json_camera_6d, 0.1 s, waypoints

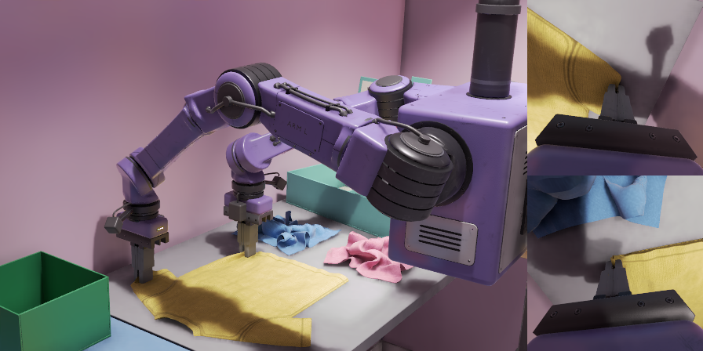R -34 157 1597, -2 96 29, 80 19 -57, 4. L -234 193 1465, -2 96 29, -80 -19 57, 4. Base. Camera 625, 2 -96 -29
{"right": {"position": [-0.034, 0.157, 1.597], "rotation": [0.605, -0.217, 0.766, 0.796, 0.190, -0.575], "gripper": 0.004}, "left": {"position": [-0.234, 0.193, 1.465], "rotation": [-0.603, 0.218, -0.767, -0.797, -0.193, 0.572], "gripper": 0.004}, "base": [0.000, 0.000, 0.000]}

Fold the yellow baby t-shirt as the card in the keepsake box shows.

{"right": {"position": [-0.033, 0.162, 1.597], "rotation": [0.610, -0.219, 0.761, 0.792, 0.192, -0.580], "gripper": 0.005}, "left": {"position": [-0.233, 0.197, 1.464], "rotation": [-0.604, 0.219, -0.767, -0.797, -0.191, 0.573], "gripper": 0.005}, "base": [0.001, 0.000, 0.000]}
